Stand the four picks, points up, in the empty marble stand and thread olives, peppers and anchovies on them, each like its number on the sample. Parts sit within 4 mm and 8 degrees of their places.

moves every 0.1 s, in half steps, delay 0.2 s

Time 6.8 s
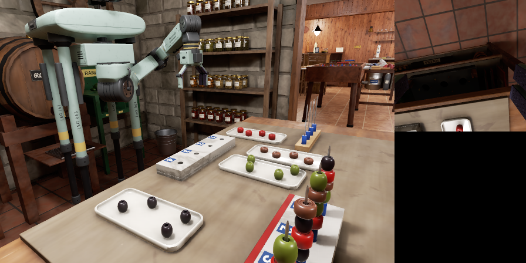C517 R493532514500600500572500570120e446503584

hold
R500494500
R500480500e500482500
R500468500e500466500
R500464500e500460502
R500474500e500472502
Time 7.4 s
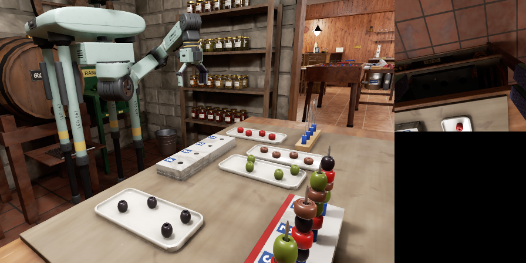C517 R494529514500600500572500570120e446501584

hold
hold
hold
Re508510500
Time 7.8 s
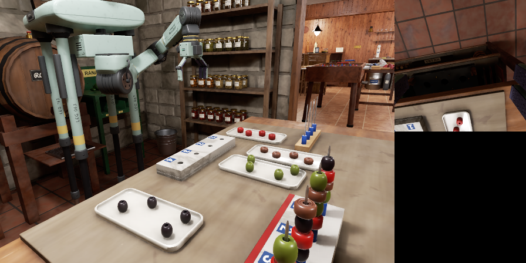C517 R493524514500600500572500570120e446495584

Re518524500
Re518524500
R500500500
hold
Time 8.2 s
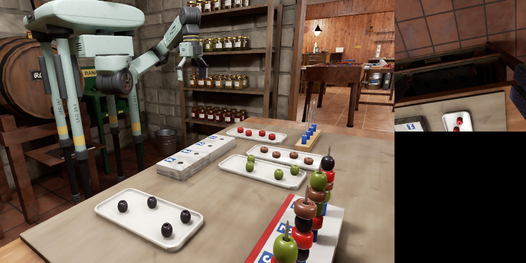C517 R493524514500600500571500570120e448498584

hold
B503500502
B513499510
B527499521
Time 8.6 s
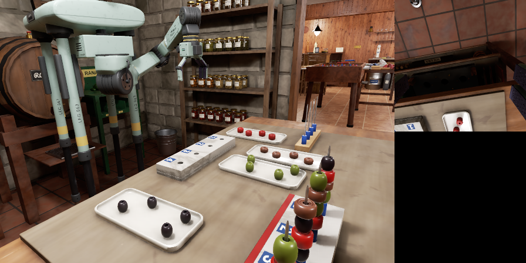C517 R494524514500600500571500570120e450499584

B542498533
B552498540
B556498542
B552498540
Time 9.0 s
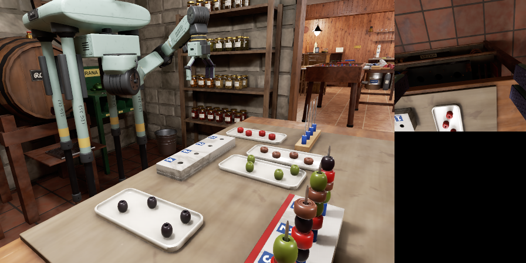C517 R504524513500600500566500575120e454499581

B542499533
B528499522
B511500509
hold
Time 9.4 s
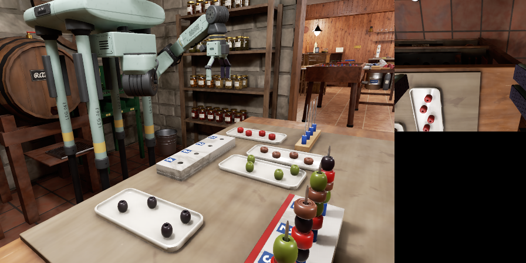C517 R521524512500600500558500582120e464499574

hold
hold
hold
hold
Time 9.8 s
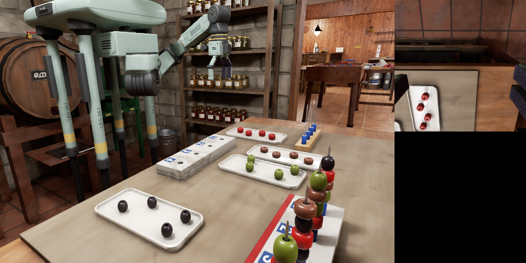C517 R522524512500600500557500582120e466499573

hold
R508496490500500500460e500478494
R518490474500500500460e514464486
R530490452500498500460e542462476
R544492434500496500500e566462466
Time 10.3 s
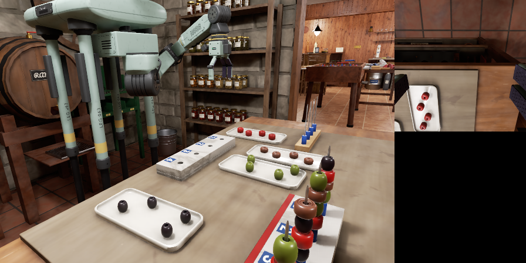C517 R523524512500600500557500582120e466497573

R554494420500496500500e578460458
R560496412500494498500e588466450
R560498412500492498460e592482446
R562498408498492498460e600500440
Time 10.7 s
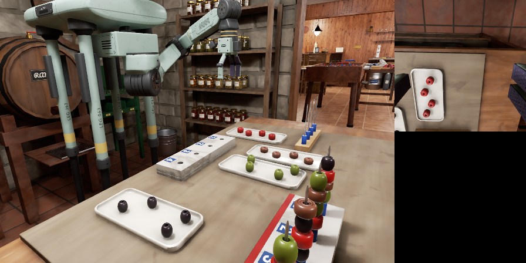C517 R531522498499600500555500583114e478488565

R562500408498494498460e600512436
R562500408498494498460
R560500412500492498460
R562498410500492498465
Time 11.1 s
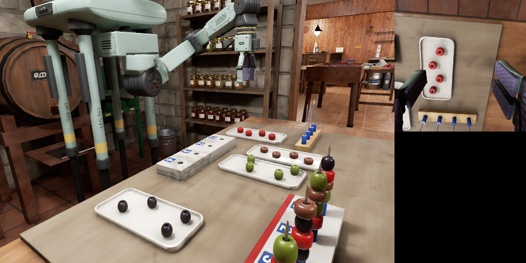C517 R544522479499600500551500586080e499487552

R562498408500492498500
R562500410498494498500
R562500410498494498500
R562500412498492498500
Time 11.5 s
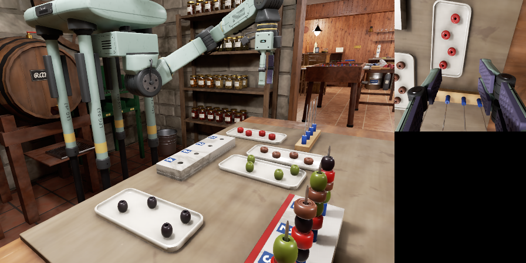C517 R557521460499600501546500589043e514484535

R562500410500492498500e538494402
R558502414500494498500
R550502424500496496500
R542506440
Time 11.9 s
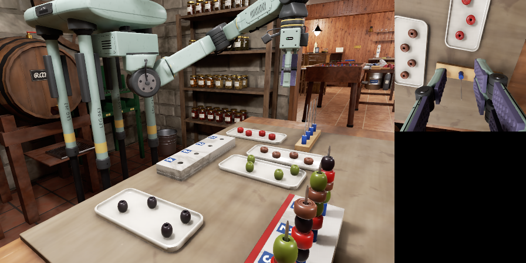C517 R570521441499600500541500591035e524484514

R528508462498498498500
R518510476
R510508488
hold
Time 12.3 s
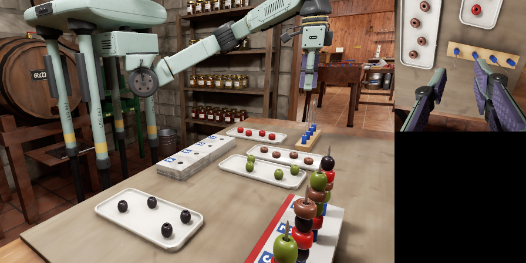C517 R579522427499600500539500592035e529485498

hold
hold
hold
R500512500
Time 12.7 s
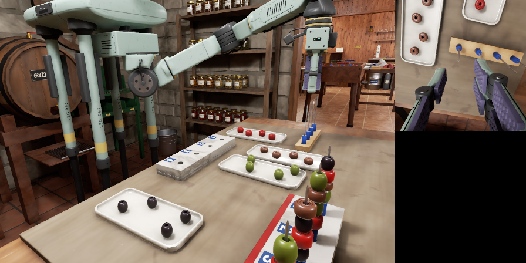C517 R580523426500600500539500592035e529486497

R498528500500500500496
R496554500
R496574500
R496588500
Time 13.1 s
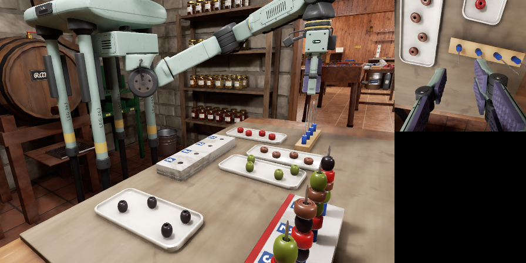C517 R580526426500600500539500592035e530487498

R496590498
R496578498
R496564500
R498544500
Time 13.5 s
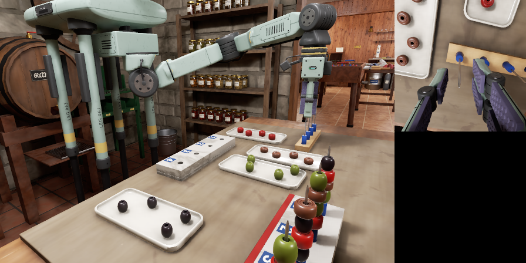C517 R579543425500600500539500592031e532494502

R498528500
R500514500
hold
hold
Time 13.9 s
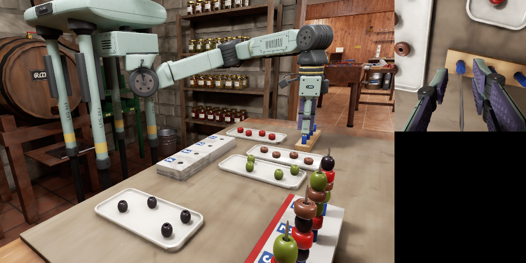C517 R578554425500600500539500592031e533499504

hold
R498508500
R498516500
R500518500
R500514500
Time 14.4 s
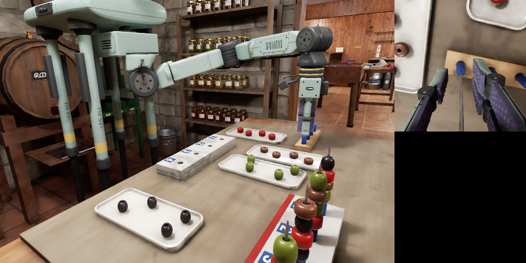C517 R578555425500600500539500592031e533500504

R500508500
R500504500
R500502500
R500502500500500500478
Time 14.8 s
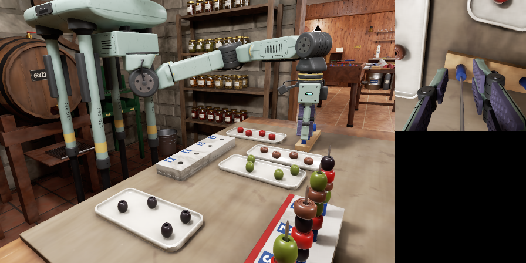C517 R578558425500600500539500592031e533501504

hold
hold
hold
hold
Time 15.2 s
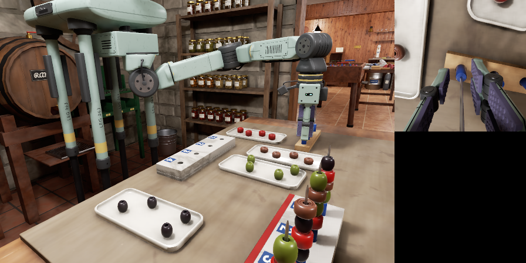C517 R578558425500600500539500592020e534501504

hold
hold
R500498500500500500497
hold
R500500500
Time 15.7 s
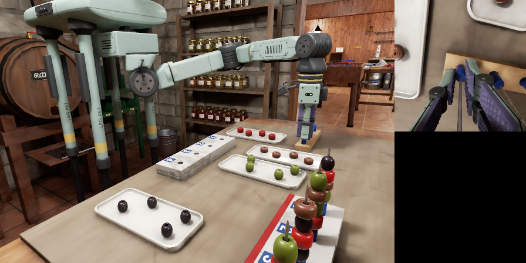C517 R578558425500600500539500592012e534501504

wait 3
R500486500
R498468500
R494440498
R484424494
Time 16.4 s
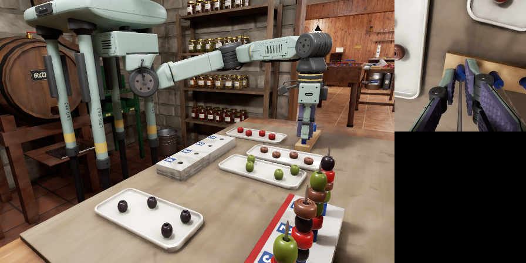C517 R578557425500600500539500592012e533501504

R458424484
R432438472e484456498
R412460464
R404484462
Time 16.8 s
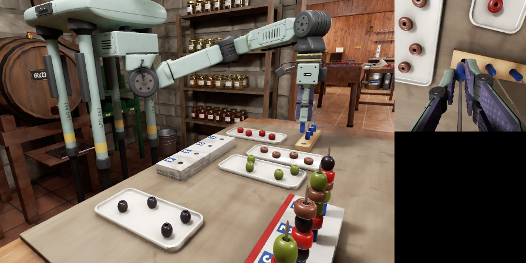C517 R574543424500600500539500592012e532494503

R402500462
R400504460
R400506460e508512482
R400506460e512518474
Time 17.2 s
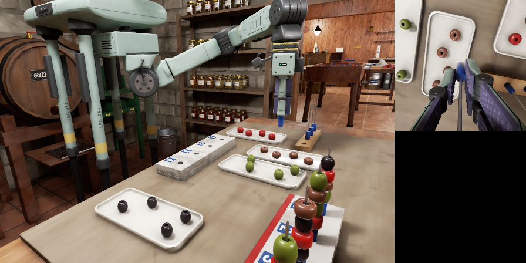C517 R554538416501600500539500592012e529488503

R402508462
R400508460
R400506460
R398506460e508514448
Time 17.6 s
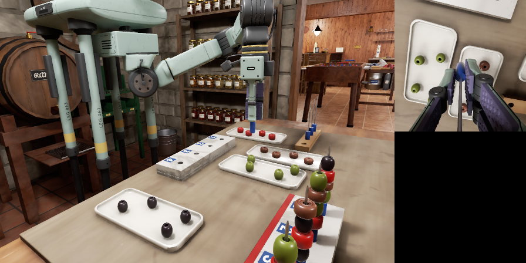C517 R530539407501600500539500592012e530488496

R402506462e510522444
R404508462e500504440
R404510462
R406514462e496506432
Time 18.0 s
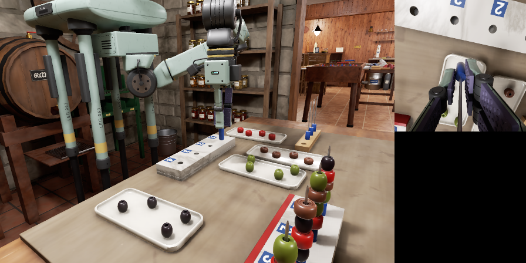C517 R511540399500600500539500592012e531490487

R422520470e502528436
R440524476e502528448
R464526486
R484524494
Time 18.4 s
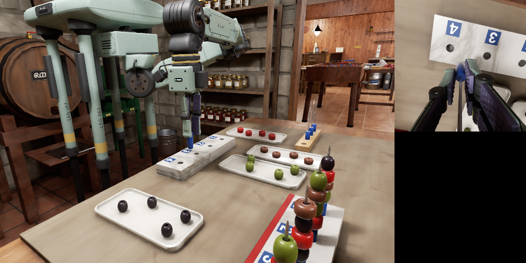C517 R492543392501600500539500592012e531491473

R496514498
hold
R500500500
hold
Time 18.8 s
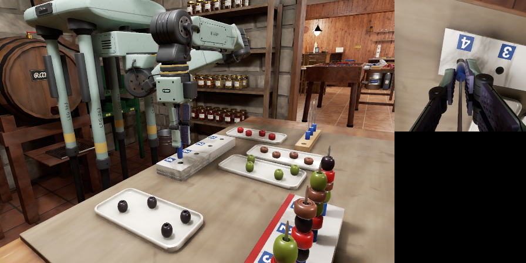C517 R487548390500600500539500592012e531494469

hold
R500504500
R500508502
R500512502
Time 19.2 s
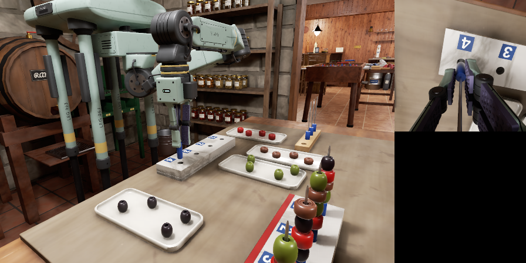C517 R487548390500600500539500592012e531494469

R500512500
R500510500
R500510500
R502512500
